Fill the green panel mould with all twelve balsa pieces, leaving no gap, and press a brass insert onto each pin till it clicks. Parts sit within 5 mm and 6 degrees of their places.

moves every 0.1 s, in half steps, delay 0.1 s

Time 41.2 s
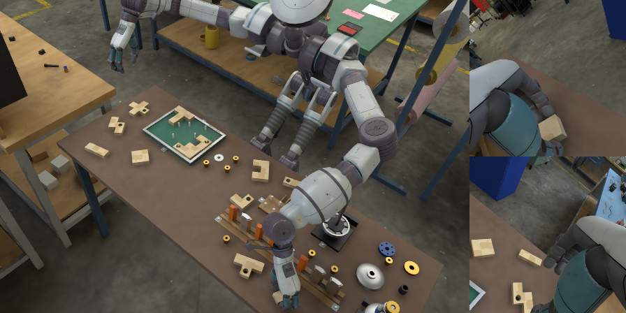C547 R404733589500600501449501414060t521518653i530598655m506598655e437725714 L555805379501600499458501591037t522471653i530414654m506414654e630714472

Lt500495500i500504500m500504500
Lt500495500i500504500m500504500
Lt500499499i500499500m500499500
Lt500494498i500503499m500501499
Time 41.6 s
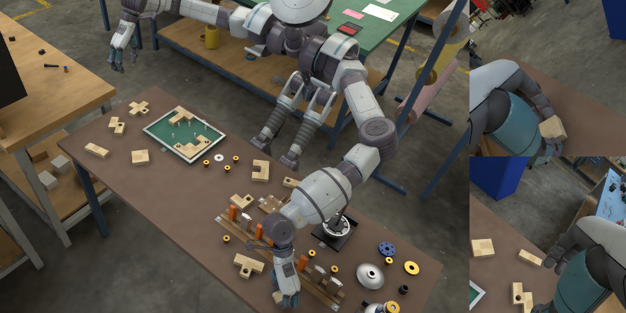C547 R404733589500600501449501414060t521518653i530598655m506598655e437725714 L555805379501600499458501591032t522469654i530416655m506416654e630714472

Lt500487497i500507498m500503499
Lt501484496i500510497m500506498
L500494500
L500484500i500510498
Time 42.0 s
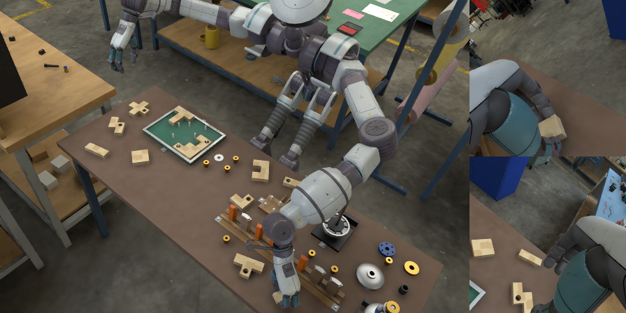C547 R404733589500600501449501414060t521518653i530598655m506598655e437725714 L555805379501600499458501591029t522466653i530417654m506416654e630714472

L500464500e503478501
L500440500e506466504
L498420501
L498414501
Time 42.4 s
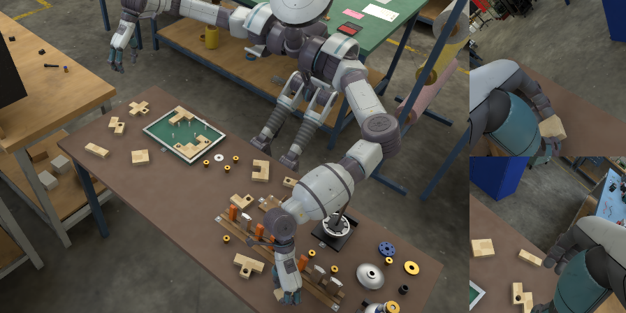C547 R404733589500600501449501414060t521518653i530598655m506598655e437725714 L555794379500600499458501591029t522466653i530417654m506416654e632708473

L500426504
L497440508
L491456525500498500500e506472504
L483466553500496500500e511470506
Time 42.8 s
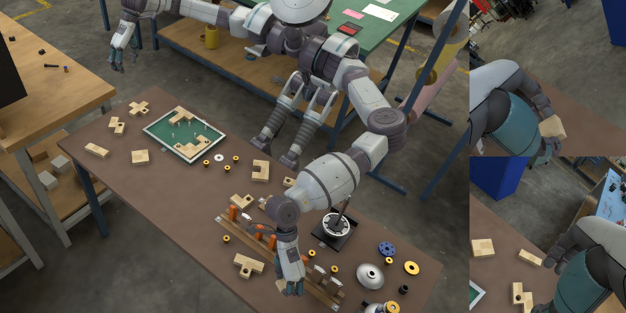C547 R404733589500600501449501414060t521518653i530598655m506598655e437725714 L554781381500600499457501590029t522466653i530417654m506416654e634703473

L471472583500494500500e511470506
L464478608502492499500e511476506
L457480621502492499500e502474506
L454488629502492499500e495480504
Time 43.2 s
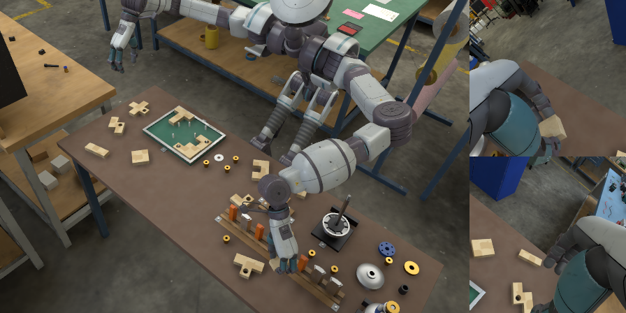C547 R404733589500600501449501414060t521518653i530598655m506598655e437724714 L548776400500600499453501588029t522466653i530417654m506416654e637698475

L453492632502492499500e486480503
L453496632504490498500e475484502
L454496631504490498500e466484501
L454498631504490498500e461486501
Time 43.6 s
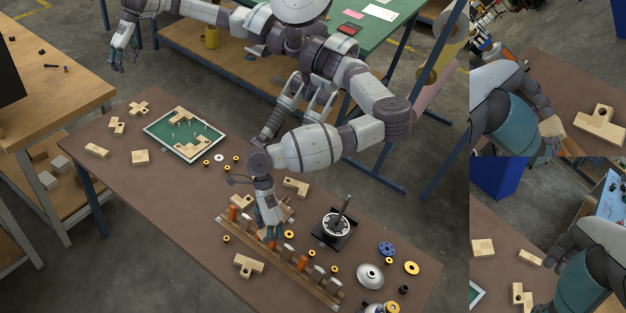C547 R404733589500600501449501414060t521518653i530598655m506598655e437725714 L539775426500600499447501585029t522466653i530417654m506416654e634694475

L453500632502492499500e455486501
L453502632502490499500e449488502
L453504632502490499500e436490502
L453506632504490498500e432490504
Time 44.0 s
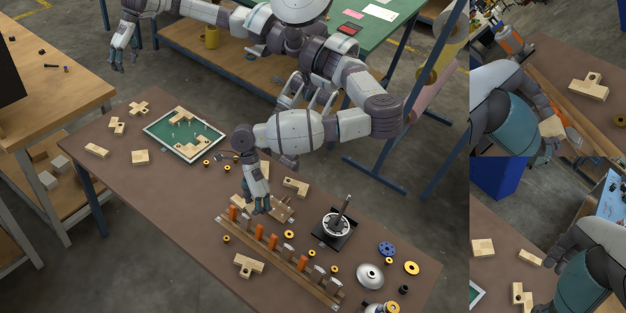C547 R404733589500600501449501414060t521518653i530598655m506598655e437725714 L529775452499600498442501581029t522466653i530417654m506416654e624691476

L453506632504492498500e424494505
L453508632504492498500e417496508
L453508632502490499500e411484515
L453512634502490499500e401462528
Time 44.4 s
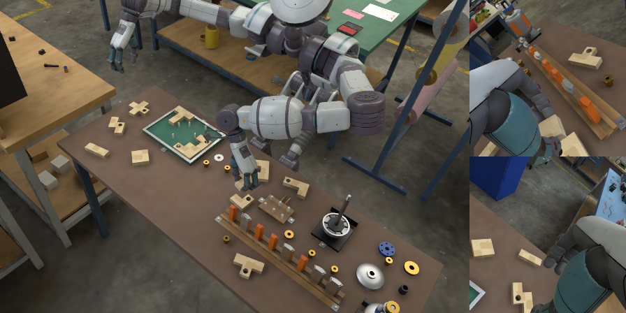C547 R404733589500600501449501414060t521518653i530598655m506598655e437725714 L520776479500600499437501578029t522466653i530417654m506416654e609689478

L453510634502490499500e396468532
L453510632502492499500e394458541
L454516631504492498500e390466547
L454516631502490499500e389476550
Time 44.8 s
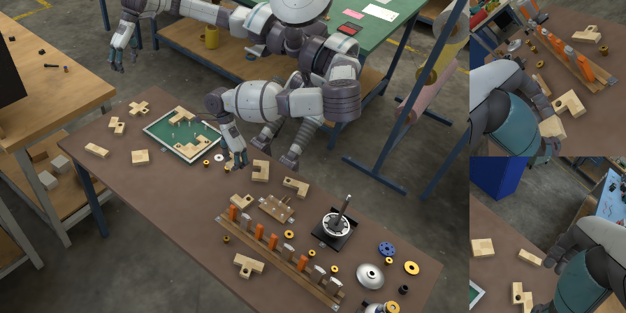C547 R404733589500600501449501414060t521518653i530598655m506598655e437725714 L511778505500600499433501574029t522466653i530417654m506416654e588681485

L457518621502490499500e393464561
L462514602502494499500e398414594
L468512585502494499500e401372632
L473512580502494499500e407374648
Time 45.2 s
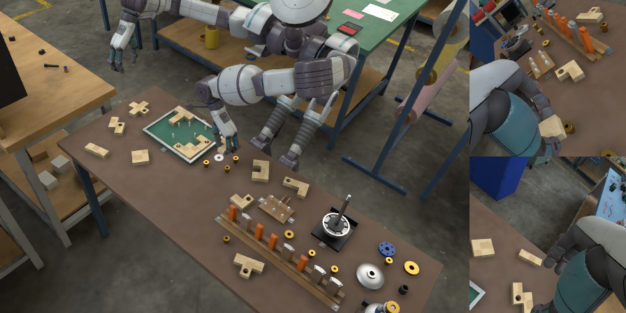C547 R404733589501600501449501414060t521518653i530598655m506598655e437725713 L504782526500600499429501570029t522466653i530417654m506416654e567666503

L470514586503492501500e409398656
L467520594503494501500e412428655
L463524595500494500500e415454652
L465532594500494500500e421478640
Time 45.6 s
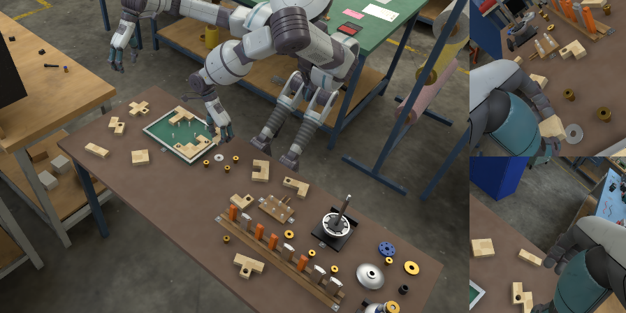C547 R404733589500600501449501414060t521518653i530598655m506598655e437725714 L497786544500600499426500567029t522466653i530417654m506416654e549650535

L471536581502494499500e434494618
L478536563503494501500e448504590
L486532540e464510556
L493526520e478510531
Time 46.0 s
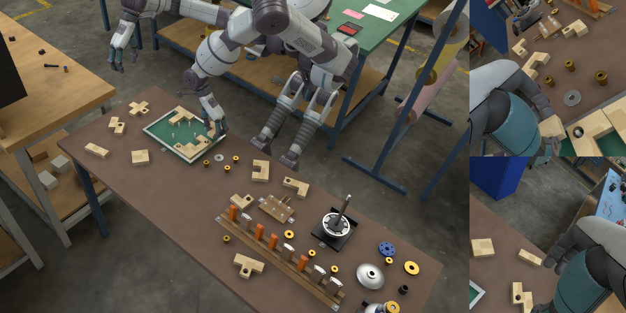C547 R404733589500600501449501414060t521518653i530598655m506598655e437725714 L492793558500600499423500564029t522466653i530417654m506416654e537651554

L498516505
hold
L500500500500500500500
Lt502486497i499510497m500506498
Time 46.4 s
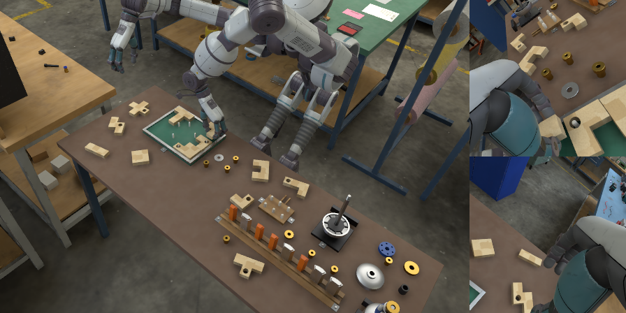C547 R404733589500600501449501414060t521518653i530598655m506598655e437725714 L492795558500600500423500564029t522466653i530417654m506416654e536651556

hold
L500502500
L500508500497500499500e492504516
L501514502495500498500e484506528
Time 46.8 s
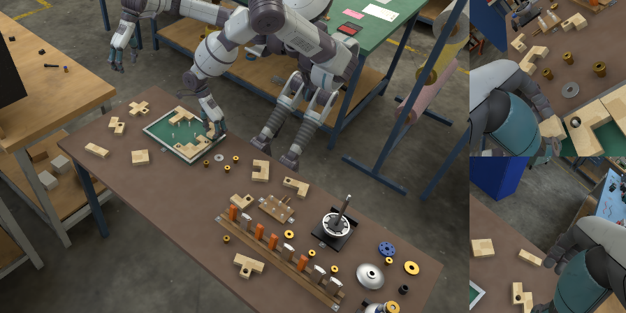C547 R404733589500600501449501414060t521518653i530598655m506598655e437725714 L492795559500600499423500564029t522467653i529418654m506417654e535652557

L499516503e483508527
L498514501e488508513
L499514498e493510503
L499512498e494508500
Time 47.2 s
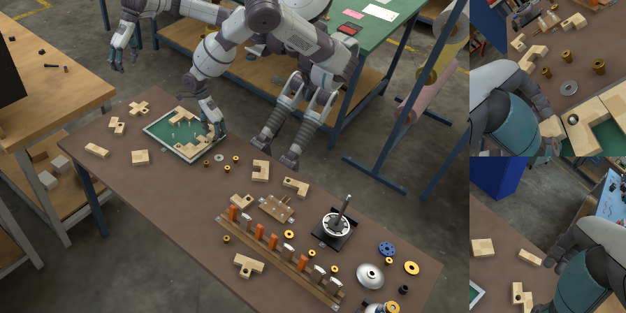C547 R404733589500600501449501414060t521518653i530598655m506598655e437725714 L492799559501600497423502564029t522467653i529418654m506417654e533653560

L499510498e494506502
L500510500e495506504
L502508499e497504503
L504506498e499502503
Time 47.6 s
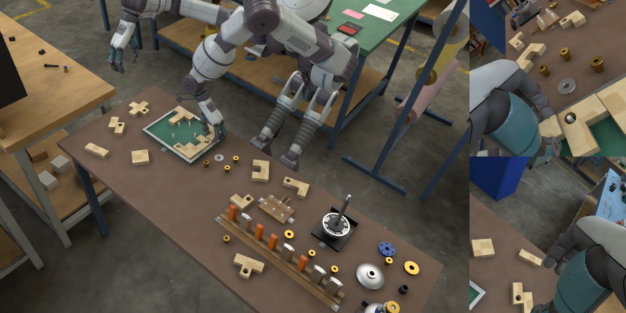C547 R404733589500600501449501414060t521518653i530598655m506598655e437725714 L492801559501600498423502564029t522467653i529418654m506417654e532655561

Le499498503
hold
hold
hold
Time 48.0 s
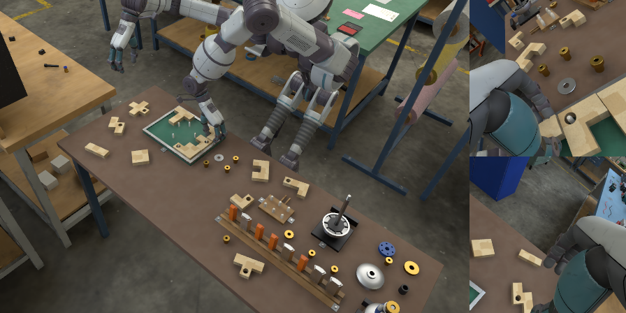C547 R404733589500600501449501414060t521518653i530598655m506598655e437724714 L492801558501600498423502564029t522467653i529418654m506417654e532654561

Lt501486497m501504499
L500500500t500493499i500504499m500502500
L500502500t501500500i500499500m499500500
Lt500501500m500499500
hold
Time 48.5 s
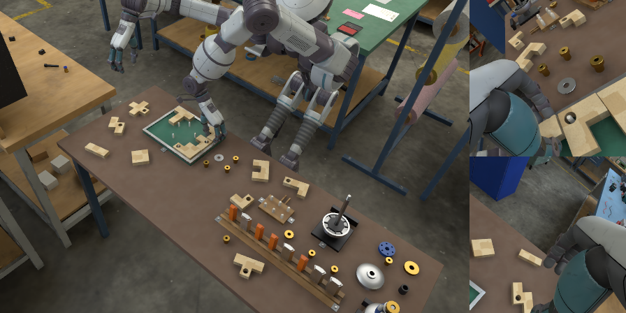C547 R404733589500600501449501414060t521518653i530598655m506598655e437724714 L492801558501600498423502564031t522468653i529416654m505417654e531655561

Lt500501500i500499500m500499500
Lm500498500
Lt500506500i500494500m500495500
Lt500507500i500493500m500493500
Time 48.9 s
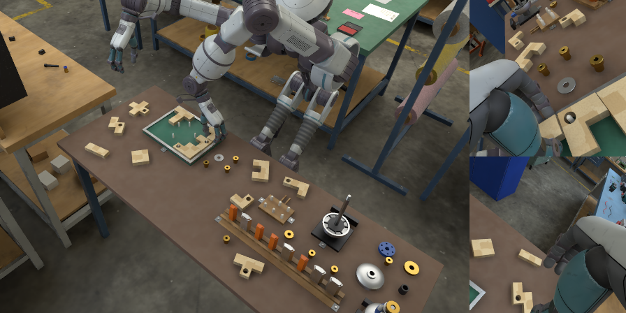C547 R404733589500600501449501414060t521518653i530598655m506598655e437724714 L492801558501600498423502564034t522469653i529415654m506415654e531655561

Lt499506500
hold
L500498500
L500488500t500503500i500496500m500496500
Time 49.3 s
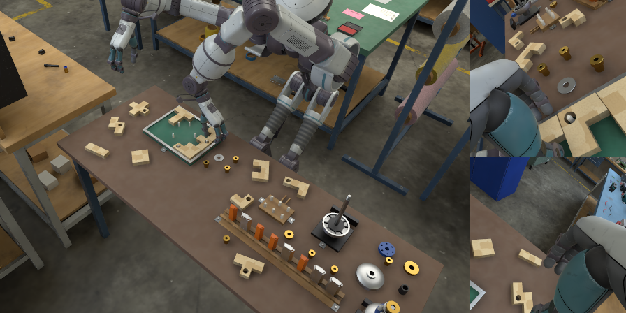C547 R404733589500600501449501414060t521518653i530598655m506598655e437724714 L492801558501600498423502564047t521476653i529408654m506408654e531655561

L501476497t500507500i500493500m500493500
L503464490t500510500i500490500m500490500e524480479
L507456475500498500500t500511500i500490500m500490500e535478458
L513450447500496500500t500511500i500489500m500489500e548480426
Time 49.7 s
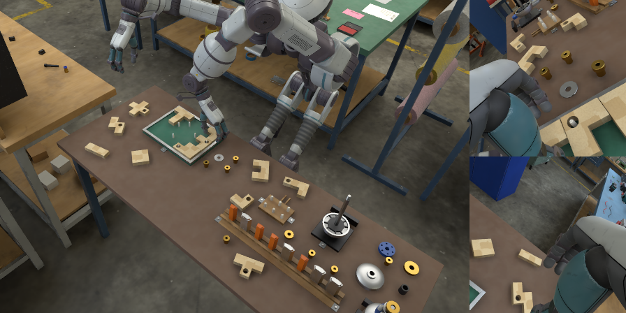C547 R404733589500600501449501414060t521518653i530598655m506598655e437725714 L493796557500600497423502564064t521484653i529399654m505399654e536651557

L519448419500496500500t500511500i500489500m500489500e560484400
L526452394502494499500t500511500i500489500m500489500e573498373
L529456380502492499500t500511500i500490500m500489500e585514355
L532460372500492500500t500511500i500490500m500489500e594534345
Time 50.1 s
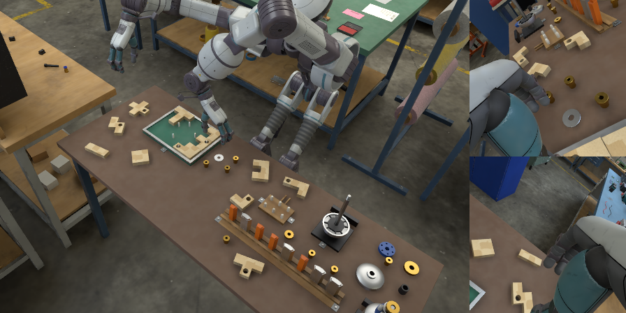C547 R404733589500600501449501414060t521518653i530598655m506598655e437725714 L497786540501600498421502561093t521498654i529385654m505385654e550650533

L531464370500492500500t500510499i500492500m500490500e602552343
L530468369500492500500t500510498i500492499m500490500e607572346
L530472369500492500500i500494499e606580363
L532476368498492501500i500496499e594556403
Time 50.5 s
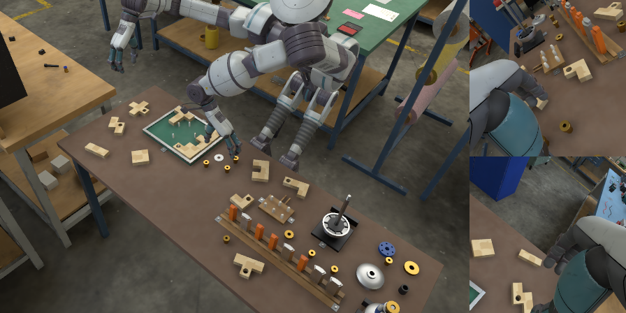C547 R404733589500600501449501414060t521518653i530598655m506598655e437725714 L503778514501600499418501557119t521512652i530373654m505372655e571663503

L532480368498492501500e577528440
L528480369498492501500e573532446
L530482369500492500500e570538450
L531488366500492500500
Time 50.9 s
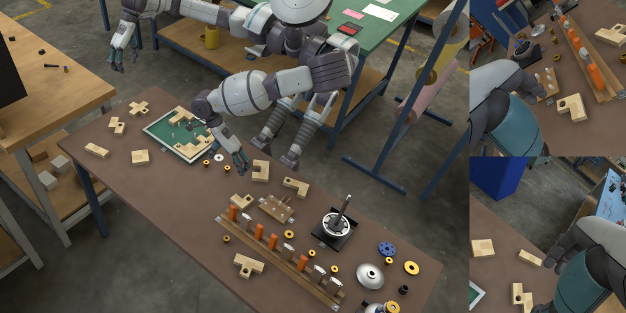C547 R404733589500600501449501414060t521518653i530598655m506598655e437725714 L510774488501600499415501552119t521514652i530371653m505370655e587670491

L531490364498492501500
L530494367498492501500e537516480
L530498367498492501500e538538471
L530502367498492501500e535550468
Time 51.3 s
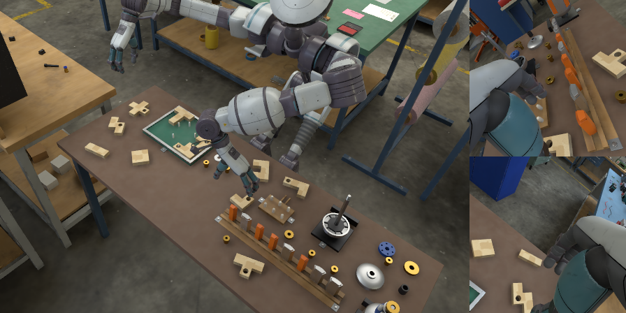C547 R404733589500600501449501414060t521518653i530598655m506598655e437725714 L517772461501600500412501547119t521514652i530371653m505370655e596675485

L531510364498492501500e524550473
L529518365498492501500e508538484
L528526368498492501500e498542486
L526538375498492501500e488546487
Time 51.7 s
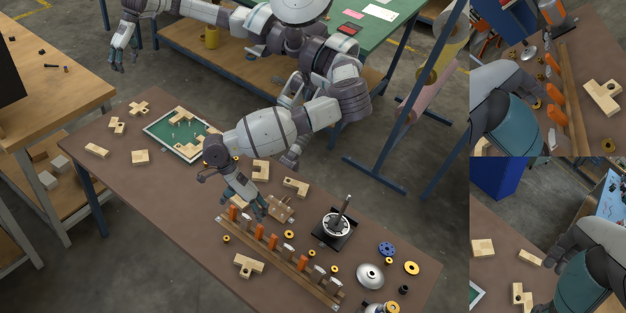C547 R404733589500600501449501414060t521518653i530598655m506598655e437725714 L523774434501600501409500541119t521514652i530371653m505370655e599685481

L525550382496494502500e491566482
L520564401496496502500e485578480
L515576425498496501500
L507572454
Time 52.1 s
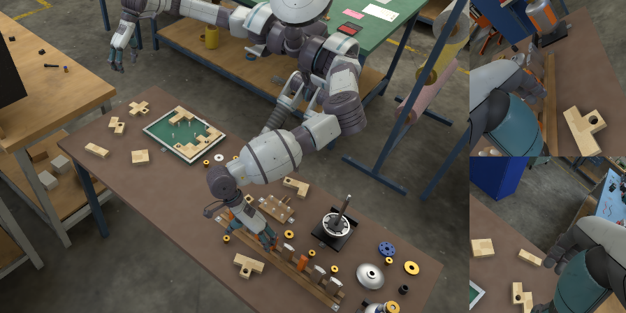C547 R404733589500600501449501414060t521518653i530598655m506598655e437724714 L529785412501600501407500537119t521514652i530371653m505370655e596699477

L501562476
L497542493
L497526499
L498512501
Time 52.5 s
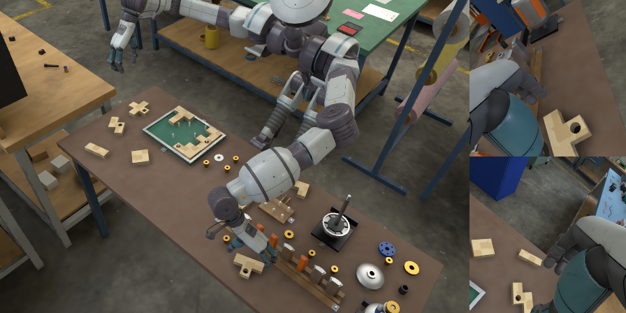C547 R404733589500600501449501414060t521518653i530598655m506598655e437724714 L530796407500600500407500536119t521514652i530371653m505370655e594706477

L498506501498500501500
hold
hold
hold
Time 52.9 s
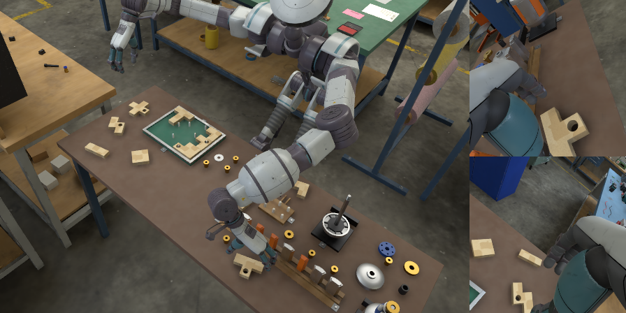C547 R404733589500600501449501414060t521518653i530598655m506598655e437724714 L529797407500600499407500536119t521514652i530371653m505370655e594706477

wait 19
L502512499t500492502i500507502m500503500
L503524501t500490502i500509502m500505500
L503534501i500508501e507530495
L502532499t500495500m500505500e508534494
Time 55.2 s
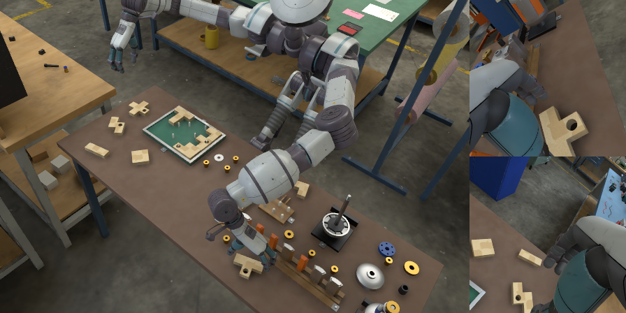C547 R404733589500600501449501414060t521518653i530598655m506598655e437725714 L530800407500600499407500536110t521506654i530378655m505374654e595709476

L502528499t500497500i500503500m500505500e501522497
L500516500t500497500i500504500m500505500e500508500
L499510503t500496500m500505500
Lt500501500i500499500m500505500
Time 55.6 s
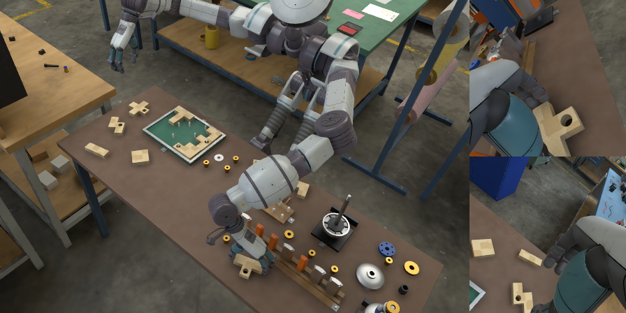C547 R404733589500600501449501414060t521518653i530598655m506598655e437724714 L530804407500600499407500536102t521503653i530382655m505380654e595712476

Li500498500m500505500
Lt500494501i500504501m500501500
Lt500486501i500508501m500501500
Lt500482501i500511501m500503500
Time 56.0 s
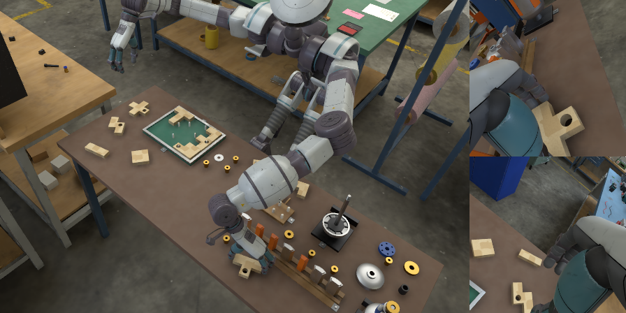C547 R404733589500600501449501414060t521518653i530598655m506598655e437724714 L530805407500600499407500536101t521503653i530382655m505382654e595712476

hold
L500494500m500505500
L500484500t501486501
L498464501500502500500
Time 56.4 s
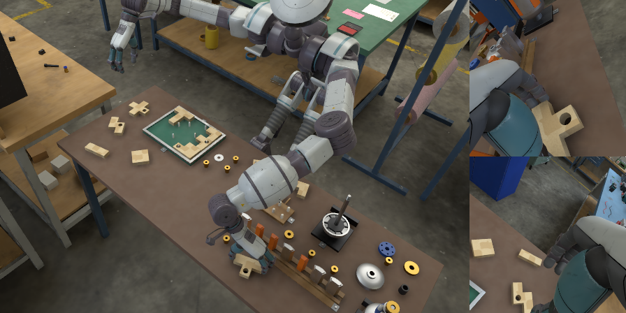C547 R404733589500600501449501414060t521518653i530598655m506598655e437724714 L530804407500600499407500536099t521501653i530382655m505381654e595712476

L494444507500504500500
L485426521500514500500e517448504
L470418543500528500500e526438505
L454424562500544500500e528436506
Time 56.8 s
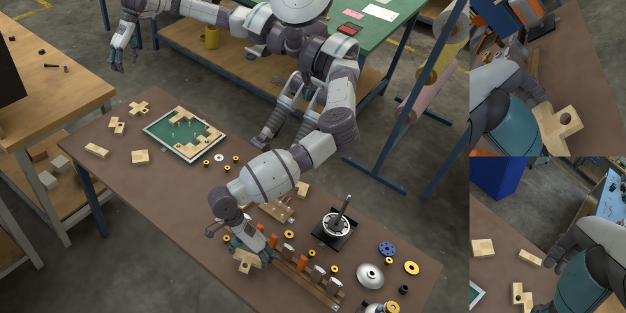C547 R404733589500600501449501414060t521518653i530598655m506598655e437725713 L528793410500600499409500542099t521501653i530382655m505382654e598703476

L441436578500554500500e523438508
L434454588502560499500e517444510
L431470591502562499500e512460508
L431478589502562499500e512466508
